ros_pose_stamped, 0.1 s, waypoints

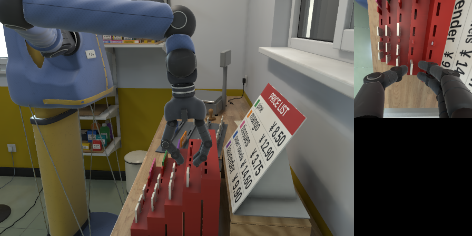R 796 -688 234, 7 2 -100, 98 19 7, 23, tips 0 -24 176, 15 22 178, -15 22 178. Base. Camera 950 -1421 586, -23 92 -30, 97 24 -1
pose: {position: {x: 0.7962, y: -0.6878, z: 0.2339}, orientation: {x: 0.635, y: 0.772, z: 0.029, w: 0.023}}
gripper: {position: 0.0229}
thumb: {thumb_x: 0.0000, thumb_y: -0.0236, thumb_z: 0.1761}
index: {index_x: 0.0152, index_y: 0.0218, index_z: 0.1784}
middle: {middle_x: -0.0152, middle_y: 0.0217, middle_z: 0.1778}
base: {forward: 0.0000, left: 0.0000, turn_left: 0.000}

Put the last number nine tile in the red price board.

pose: {position: {x: 0.7964, y: -0.6332, z: 0.2556}, orientation: {x: 0.552, y: 0.833, z: 0.030, w: 0.021}}
gripper: {position: 0.0248}
thumb: {thumb_x: 0.0000, thumb_y: -0.0250, thumb_z: 0.1761}
index: {index_x: 0.0152, index_y: 0.0234, index_z: 0.1785}
middle: {middle_x: -0.0152, middle_y: 0.0234, middle_z: 0.1778}
base: {forward: 0.0000, left: 0.0001, turn_left: 0.001}
